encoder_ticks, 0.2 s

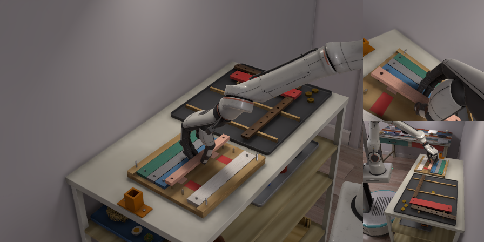R joints -9 4 117 -45 34 47, 628 45 65, 2 0 -100, 94 -33 2, 23, tips 21 44 176, 33 88 178, 9 88 178, -14 60 79, -31 60 72. Torso joints 379. Base. Camera 121 1349 1132, 33 -77 -55, -93 -37 -4
1943,2089,3381,1533,2436,2586,23,21,44,176,33,88,178,9,88,178,-14,60,79,-31,60,72,379,0,0,2048

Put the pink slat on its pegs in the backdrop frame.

1945,2089,3380,1535,2436,2583,9,22,57,173,32,80,176,9,83,175,-14,60,79,-31,60,72,379,0,0,2048
